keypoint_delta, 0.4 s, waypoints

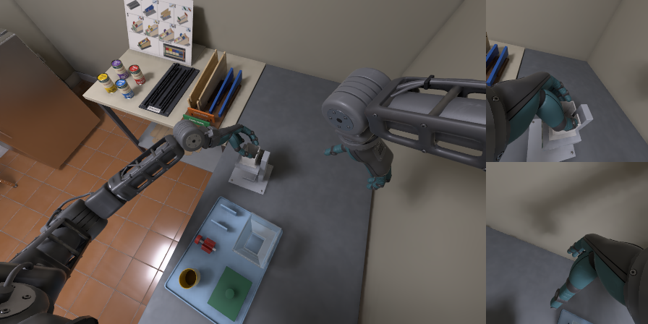R 255 432 212, -5 98 18, 87 13 -47, 96, tips 15 -12 123, 21 106 124, 4 106 125, -13 107 122. L 30 601 354, 70 62 -34, -35 -11 -93, 41, tips 16 -18 124, 23 -71 125, 6 -76 126, -10 -43 56. Base. Head 22 63. Camera 804, 0 89 45, 100 0 0

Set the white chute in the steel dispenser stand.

L500500500491497478507502522t499512500i500483500m501489499r500504509 B500500500 E499500
